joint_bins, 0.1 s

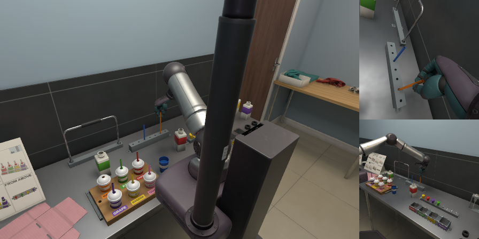R joints 17 70 -32 55 -107 -71 68, 656 -223 178, 1 0 -100, 64 77 0, 0, tips 15 37 124, 16 55 125, 7 44 68, -10 40 60, -21 39 54. Torso joints 816. Base. Camera -253 426 828, 64 -57 -52, -64 -77 5

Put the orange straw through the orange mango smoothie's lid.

124 121 129 138 126 130 127 1 128 128 128 128 128 128 128 128 127 128 128 127 128 129 127 128 128 128 128
